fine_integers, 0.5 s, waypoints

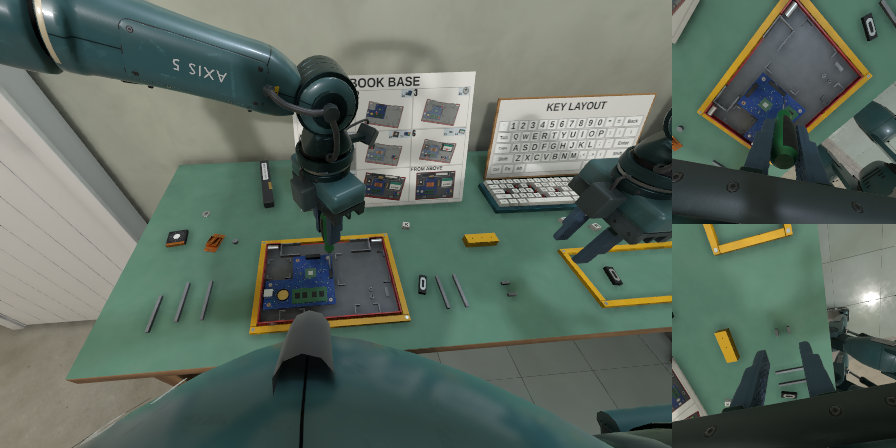R 325 -393 975, 0 0 -100, -100 0 0, 34. L 384 -18 977, -1 0 -100, -87 -49 1, 22. Base. Head -5 48. Camera 108 -7 1298, 67 -6 -74, -9 -100 0
32480,-39296,97527,-22236,22152,-42,3413,38422,-1750,97681,27064,-15865,-57,2222,0,0,0,-853,8368

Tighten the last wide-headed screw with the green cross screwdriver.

32474,-39296,97499,-22238,22153,-36,3412,40439,-1817,97647,31383,-1737,-67,0,-37,-28,-1,-846,8367
